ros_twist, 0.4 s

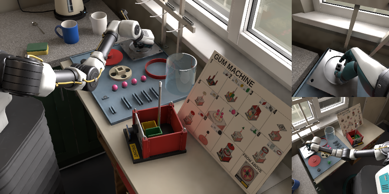R 729 -314 46, 34 33 -88, 69 -72 0, 20, tips 15 22 125, 15 71 125, 6 43 74, -10 40 66, -22 39 60. Base. Camera -637 -737 969, 72 21 -66, 28 -96 0

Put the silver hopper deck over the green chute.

twist: {linear: {x: 0.001, y: 0.001, z: -0.006}, angular: {x: 0.00, y: 0.00, z: 0.00}}
gripper: {position: 0.019}
thumb: {thumb_x: 0.000, thumb_y: 0.009, thumb_z: 0.000}
index: {index_x: 0.000, index_y: -0.007, index_z: 0.000}
middle: {middle_x: 0.000, middle_y: 0.000, middle_z: 0.000}
ring: {ring_x: 0.000, ring_y: 0.000, ring_z: 0.000}
little: {little_x: 0.000, little_y: 0.000, little_z: 0.000}
cmd_vel: {linear: {x: 0.000, y: 0.000}, angular: {z: 0.000}}
